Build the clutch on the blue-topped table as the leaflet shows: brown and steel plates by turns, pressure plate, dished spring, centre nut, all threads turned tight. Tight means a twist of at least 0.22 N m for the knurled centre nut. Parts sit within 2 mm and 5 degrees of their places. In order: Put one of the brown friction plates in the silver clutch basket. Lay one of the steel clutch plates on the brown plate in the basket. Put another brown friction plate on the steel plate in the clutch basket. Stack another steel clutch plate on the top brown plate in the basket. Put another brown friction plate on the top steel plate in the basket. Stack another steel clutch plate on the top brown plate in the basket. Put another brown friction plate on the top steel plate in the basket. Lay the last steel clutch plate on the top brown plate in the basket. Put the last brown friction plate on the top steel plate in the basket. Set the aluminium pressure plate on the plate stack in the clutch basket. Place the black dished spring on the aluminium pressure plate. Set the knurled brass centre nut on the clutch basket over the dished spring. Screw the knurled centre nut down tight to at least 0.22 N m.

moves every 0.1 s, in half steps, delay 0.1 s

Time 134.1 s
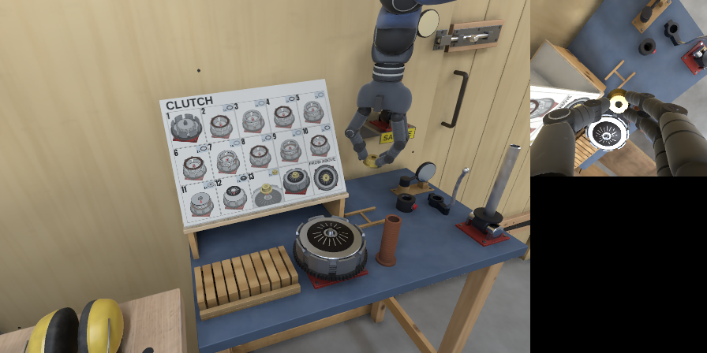C530 R559580406498600503587503451022t500475676i515520678m485519678e645469334

R455498447498408500500
R453502444498408500500e474494498
R451510444498408500500e474508504
R447526447498408500500e467516509
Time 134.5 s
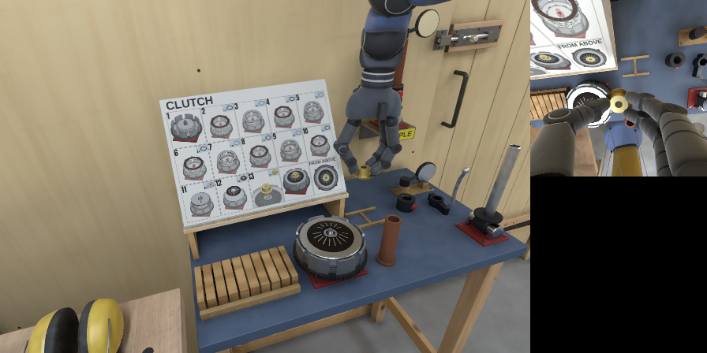C530 R550580395498600500599502516022t500475676i515520678m485519678e641466333

R444542450498408500500e462530516
R440550449498408502500e456530514
R442552450498412502500e449520509
R445544453500418502500
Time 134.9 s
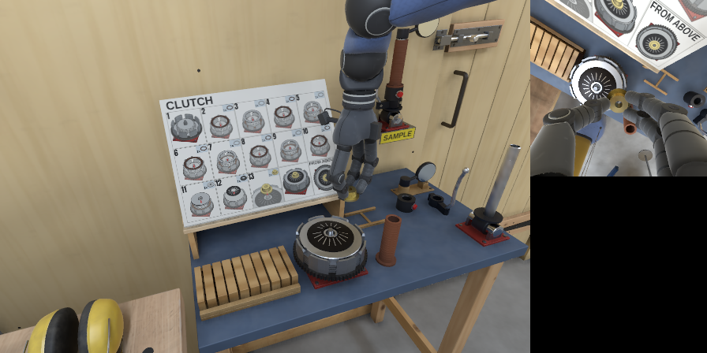C530 R539589384499600497568503573022t500475676i515520678m485519678e633470334

R454538459500430500500
R469532472500454500500
R483524484500476502500
R497512495500492502500
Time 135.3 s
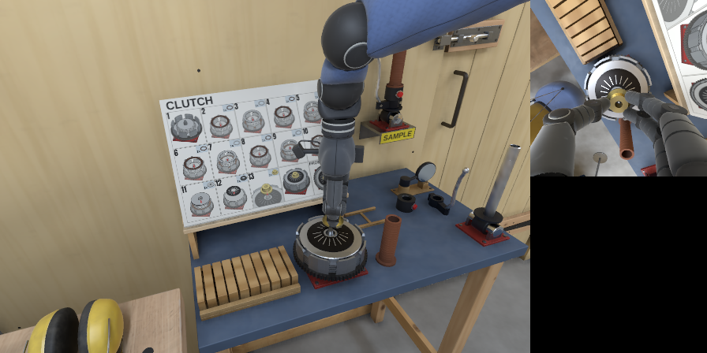C530 R529598376501600497525503597022t500475676i515520678m485519678e623470334

R500502498
hold
hold
hold
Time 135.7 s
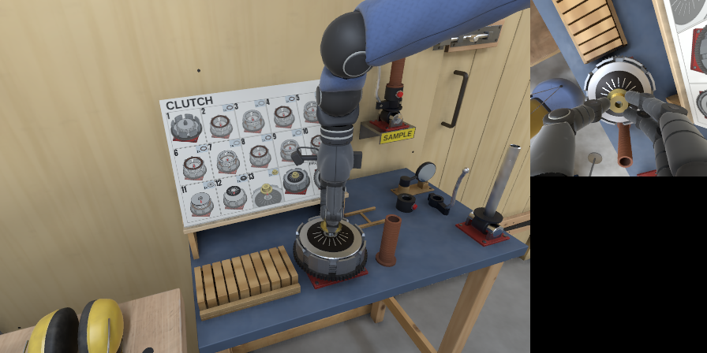C530 R529600376500600496521504598022t500475676i515520678m485519678e623471334

R499504496505500497500
R499512494509498496500
R499514494
R499508496
